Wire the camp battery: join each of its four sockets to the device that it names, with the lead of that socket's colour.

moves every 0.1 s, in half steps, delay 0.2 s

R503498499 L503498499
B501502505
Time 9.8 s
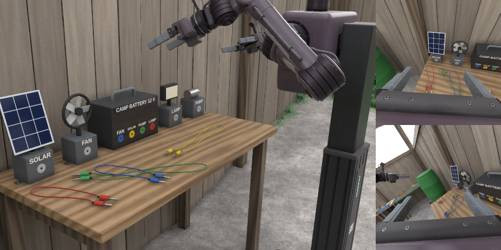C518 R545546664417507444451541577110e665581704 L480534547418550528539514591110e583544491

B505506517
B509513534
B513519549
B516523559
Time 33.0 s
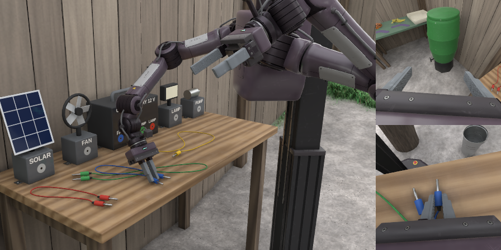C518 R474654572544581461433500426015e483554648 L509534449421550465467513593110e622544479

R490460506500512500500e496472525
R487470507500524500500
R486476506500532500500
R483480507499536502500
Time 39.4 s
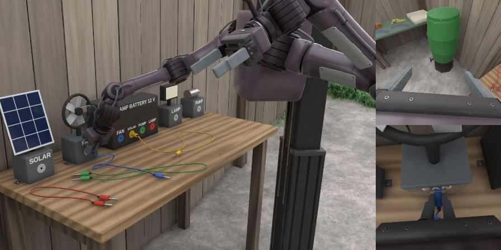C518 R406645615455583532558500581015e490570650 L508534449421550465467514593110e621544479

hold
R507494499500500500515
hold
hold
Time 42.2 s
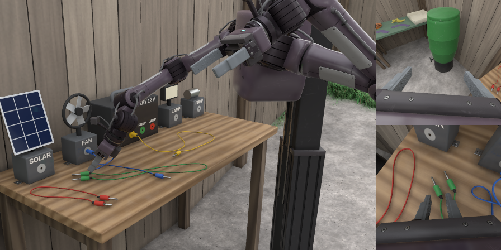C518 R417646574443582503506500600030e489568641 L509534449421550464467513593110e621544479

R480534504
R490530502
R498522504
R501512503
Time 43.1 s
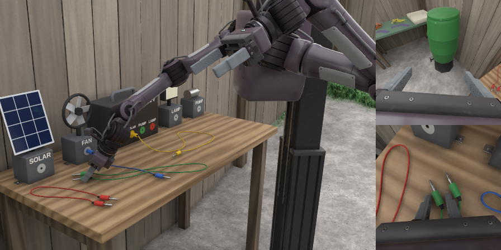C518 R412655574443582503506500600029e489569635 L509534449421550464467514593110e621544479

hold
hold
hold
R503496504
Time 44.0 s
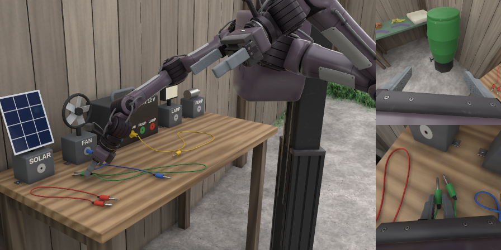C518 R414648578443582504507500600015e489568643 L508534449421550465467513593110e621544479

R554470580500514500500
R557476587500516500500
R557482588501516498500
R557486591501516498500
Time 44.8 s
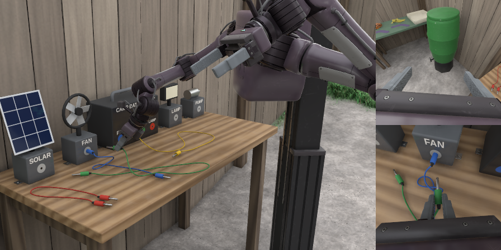C518 R437639611445582515526500596015e500571672 L509534449421550465467513593110e621544479

R555500592501516498500
R552502593500516500500e545468563
R551504595500516500500
R548506596501516498500
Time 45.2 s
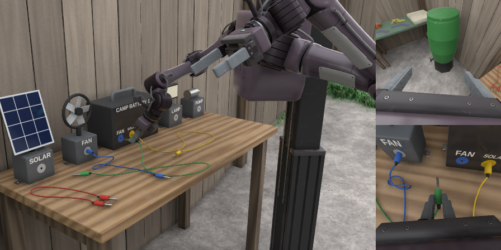C518 R451638633448582522539500592015e513567690 L509534449421550465467513593110e621544479

R547508595500516500500
R542510595500514500500
R538512595498514499500
R528512588498514499500
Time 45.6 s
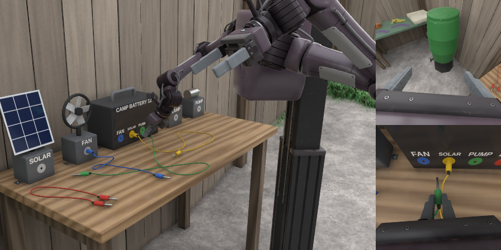C518 R461640654451582529550500587015e525556703 L509534449421550465467514593110e621544479

R515514577500512500500
R500516563
R488514546500502500500
R491508522
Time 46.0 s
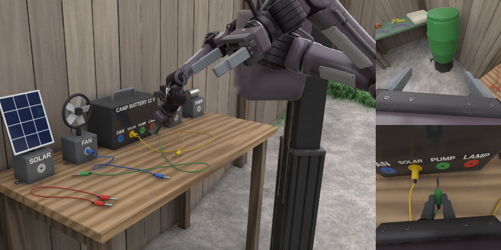C518 R465643670454583532557500582015e532548708 L509534449421550464467514593110e621544479

hold
R502500501
hold
R500498500
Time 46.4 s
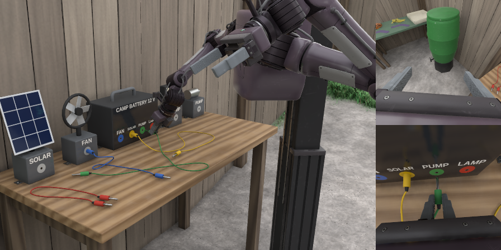C518 R463645674454583532557500582015e534546709 L508534449421550464467514593110e621544479

R490500506
R479500514
R479500516498498499500
R479498516
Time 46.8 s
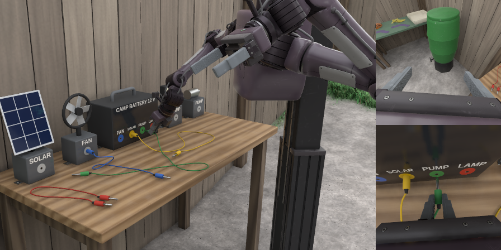C518 R462645675454583532557500582015e534546709 L509534449421550464467514593110e621544479

R479496516500500500500
R479496516
R478494518
R478494518
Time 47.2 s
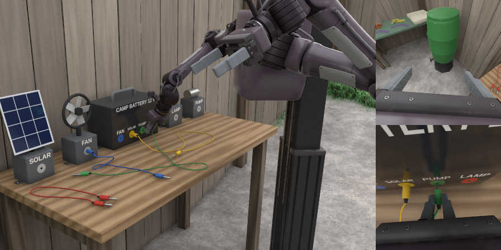C518 R457645678455584531556500583015e533546708 L509534449421550464467514593110e621544479

R472494520
R469494522
R465494525
R464494527
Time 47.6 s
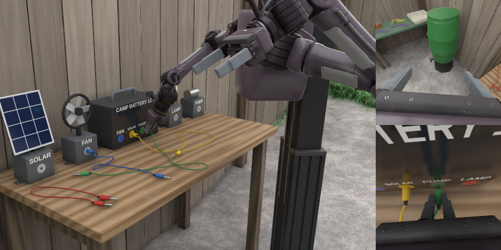C518 R457645679456585530556499583015e533547708 L510534448421550465467513593110e621544479

R479496516
R498496504
R503496499
hold
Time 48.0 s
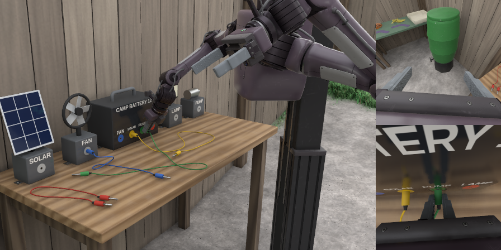C518 R455646680455584531556500583015e533547708 L508534449421550464467514593110e621544479

hold
R496494504
R489492508
R483492512
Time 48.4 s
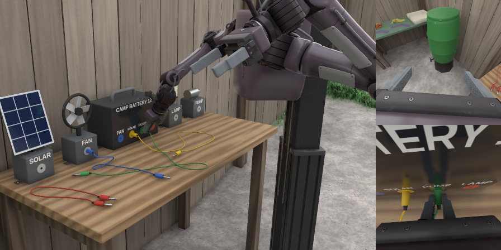C518 R455646680455584531557500582015e533547708 L509534449421550464467514593110e621544479

R479492516
R479490516
R481488515
R481492515
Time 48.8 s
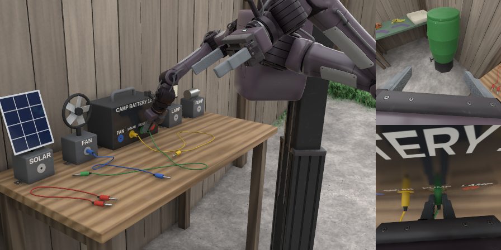C518 R454646680456585530556500583015e532547708 L509534449421550465467513593110e621544479

R479498514
R479496516
R478494518
hold
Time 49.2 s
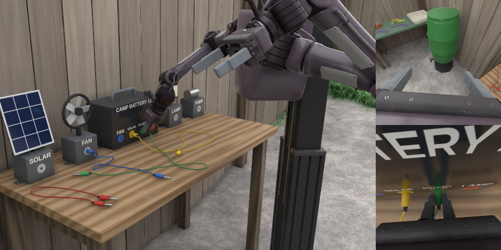C518 R454646680456585530556500583015e532547708 L510534449421550465467513593110e621543479

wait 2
R489494508
R502496501
R503496499
R503496499
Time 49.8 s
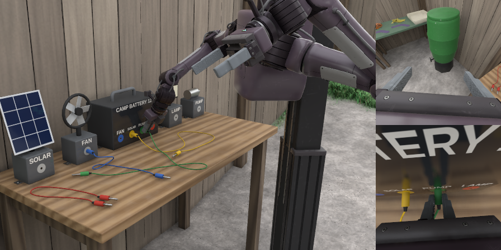C518 R454646680455584531557500582015e532547708 L508534449421550464467514593110e621544479

hold
hold
R503498499500500500500
hold
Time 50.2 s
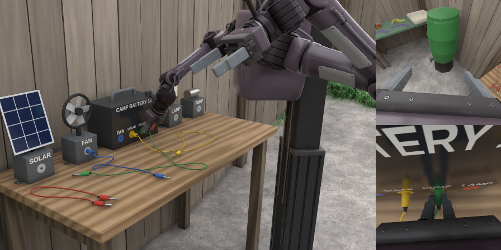C518 R454646680455584531557500582015e533547708 L508534449421550464467514593110e621544479

hold
hold
R503498499
hold
hold
hold
R503498499500500500515
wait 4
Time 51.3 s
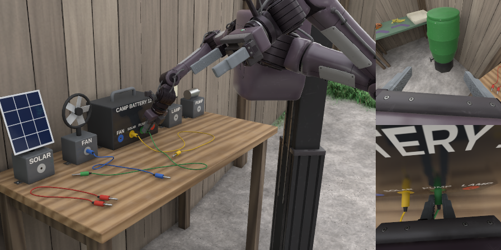C518 R454646680455584531557500582015e533547708 L509534449421550464467514593110e621544479

hold
hold
R507488495501500503500
R516472481
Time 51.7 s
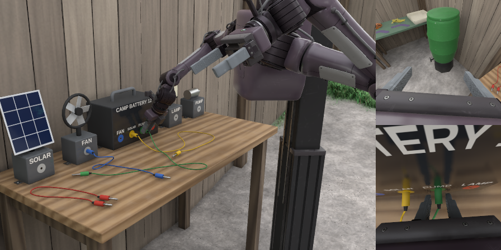C518 R454646680455584531557500582030e533547708 L509534449421550464467514593110e621544479

R521468468502492501500
R517474462502478501500
R513480460500468500500
R512484457500464500500
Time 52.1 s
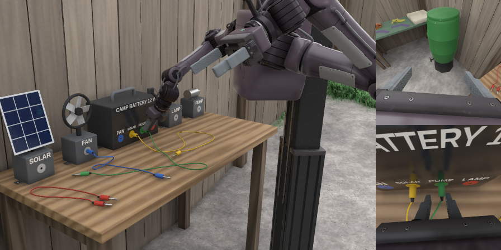C518 R458640674452583528550500587030e535544709 L509534449421550464467514593110e621544479

R510486453500464500500
R509488451500462500500
R508488453500462500500
R508490453500462500500
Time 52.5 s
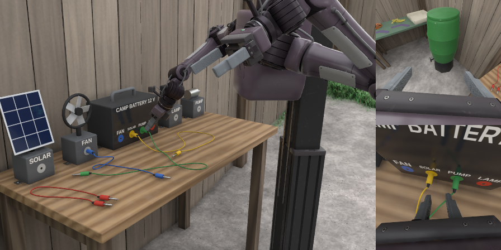C518 R459637664446583514524499597030e538541711 L509534449421550464467514593110e621544479

R508492453499462502500
R508494453497462501500
R508496453498464499500
R508496453500464500500
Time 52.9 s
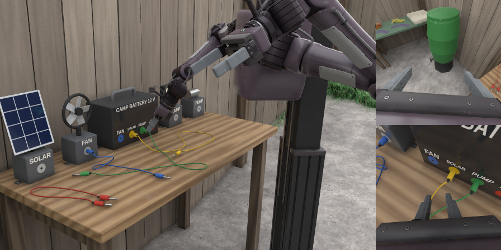C518 R461635653444583497495500600030e539539711 L509534449421550464467514593110e621544479

R506496452500462500500
R508496453500462500500
R507498454499462502500
R507498454499462502500
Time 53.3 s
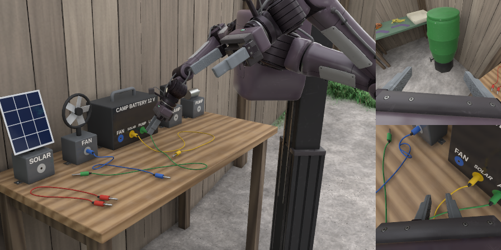C518 R462635644447583483470500595030e538540711 L508534449421550464467514593110e621544479

R509498455500464500500
R509498455500464500500
R509500455500462500500
R509500455498462499500
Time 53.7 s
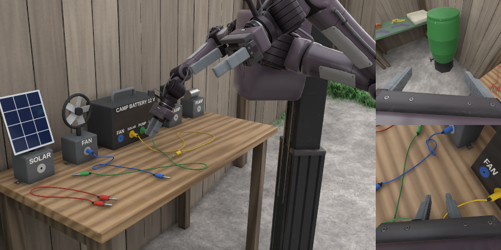C518 R463635632454583467441499581030e536543710 L509534449421550464467514593110e621544479

R508500457498464499500
R509500455500464500500
R510502458500462500500
R510502458500462500500
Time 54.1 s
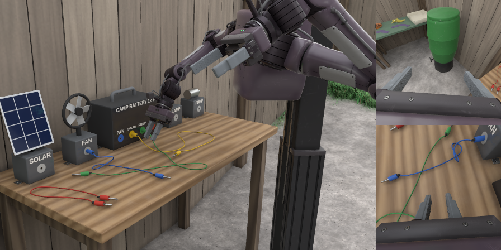C518 R464635622466583455421500561030e531547708 L509534449421550464467514593110e621544479

R509502460500462500500
R509502460500462500500e463516480
R509504460500464500500e461512479
R511504461500464500500e461516474
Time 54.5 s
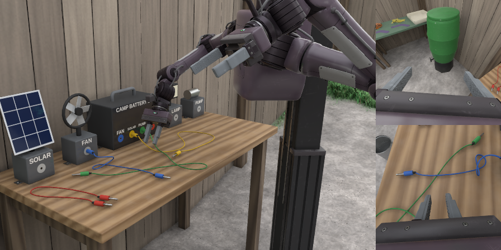C518 R466636613480583447406500535030e524552704 L509534449421550464467514593110e621544479

R510504462498462499500
R510504462498462499500
R509504464500464500500
R511506465500464500500
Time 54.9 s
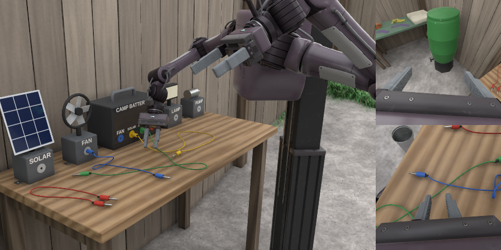C518 R467637604496582443400500507030e516555698 L509534449421550464467514593110e622544479

R511506465500462500500
R510506467500462500500
R511508470500464500500
R510508471500464500500
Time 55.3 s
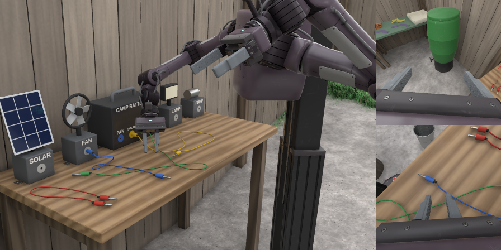C518 R469638597511582444402500482030e509558691 L509534449421550464467514593110e622544479

R509508473500462500500
R509510473500462500500
R510512476500464500500
R511512479500464500500
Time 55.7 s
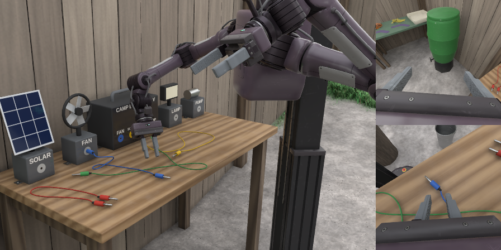C518 R471641589528582450413500451030e497559678 L509534449421550464467514593110e622544479

R510512485500464500500e462482441
R511514487500468500500e459460444
R505510494499478502500e469458460
R504504502e486476484
